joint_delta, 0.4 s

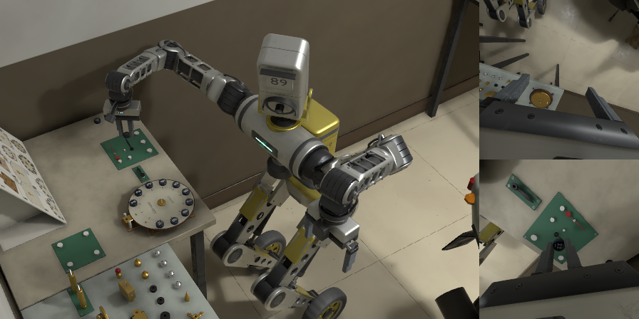R joints 124 82 -107 109 -80 105 -21, 358 -400 85, 0 0 -100, 76 -65 0, 22. L joints 0 143 4 67 140 -111 -11, 325 466 334, 0 0 -100, 0 100 0, 110. Torso joints 234. Base. Camera 1021 1009 1469, -45 -55 -70, -78 62 1

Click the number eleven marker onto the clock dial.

R492305459486567392465478 L499500500499500499500500
